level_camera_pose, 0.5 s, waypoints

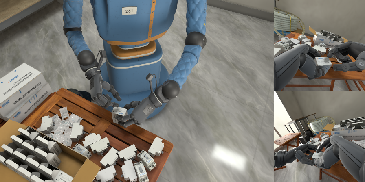R -83 663 493, 77 58 -27, -30 -4 -95, 8, tips 17 29 123, 25 64 125, 6 44 75, -13 40 67. L -62 707 464, -78 58 25, 30 0 95, 30, tips 17 -24 123, 26 -71 124, 6 -71 124, -14 -43 57. Camera 764, 0 77 64, 100 0 0
R479666373577558473470496405008t500500500i500500500m500500500r500500500 L485677366422558525530500595030t500500500i500500500m500500500r500500500

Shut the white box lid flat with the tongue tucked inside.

R468657377577558473470496405031t500484500i501515500 L485677366422558525530500595037t500504500i500496500m500496500r500501500
